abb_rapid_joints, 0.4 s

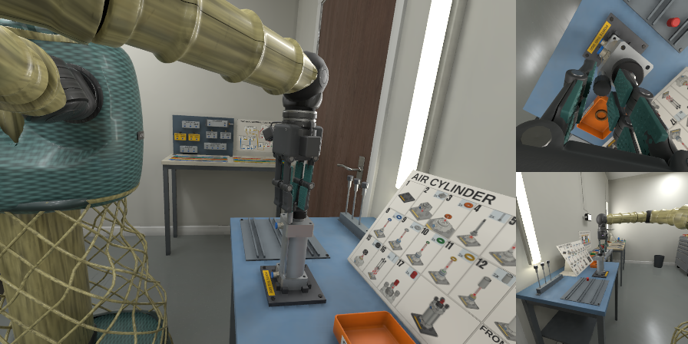R joints 118 74 63 117 96 87 -68, 614 -426 220, -1 -1 -100, 95 32 -1, 26. Torso joints 713. Base. Camera 471 -862 376, 16 96 -22, 99 -15 6
MoveAbsJ [117.9,74.1,62.9,117.3,96.4,87.0,-67.6], vmax, fine, tool0;
g_MoveTo 26.0;
Set_torso [713.1];
Set_base [0.0,0.0,0.0];

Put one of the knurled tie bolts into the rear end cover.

MoveAbsJ [118.1,74.1,62.8,115.9,96.5,87.0,-92.5], vmax, fine, tool0;
g_MoveTo 26.3;
